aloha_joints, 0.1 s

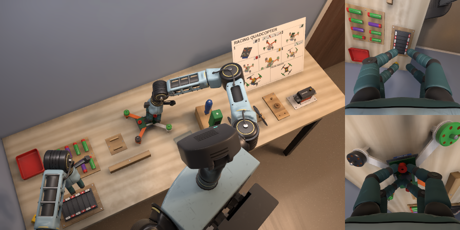R joints 80 49 -102 96 -98 60 84, 502 -193 58, 12 15 -98, -82 57 -1, 12, tips 18 -14 131, 19 15 130, -19 5 131, -19 -7 130. L joints 118 67 -109 115 -77 92 -144, 423 279 270, 0 0 -100, -98 18 0, 16, tips 19 16 131, 19 -16 131, -19 -16 131, -19 16 131. Torso joints 732. Base. Camera -68 323 1477, 31 -36 -88, -72 -69 3
[2.058, 1.170, -1.895, 2.002, -1.350, 1.611, -2.512, 0.15, 0.019, 0.016, 0.131, 0.019, -0.016, 0.131, -0.019, -0.016, 0.131, -0.019, 0.016, 0.131, 1.395, 0.858, -1.786, 1.678, -1.717, 1.043, 1.465, 0.11, 0.018, -0.014, 0.131, 0.019, 0.015, 0.130, -0.019, 0.005, 0.131, -0.019, -0.007, 0.130, 0.732, 0.000, 0.000, 0.000]

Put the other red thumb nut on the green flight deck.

[2.059, 1.170, -1.894, 2.002, -1.349, 1.612, -2.512, 0.15, 0.019, 0.016, 0.131, 0.019, -0.016, 0.131, -0.019, -0.016, 0.131, -0.019, 0.016, 0.131, 1.396, 0.847, -1.794, 1.719, -1.871, 1.082, 2.185, 0.00, 0.019, -0.006, 0.128, 0.019, 0.001, 0.125, -0.019, -0.007, 0.125, -0.019, 0.005, 0.125, 0.731, 0.000, 0.000, 0.000]
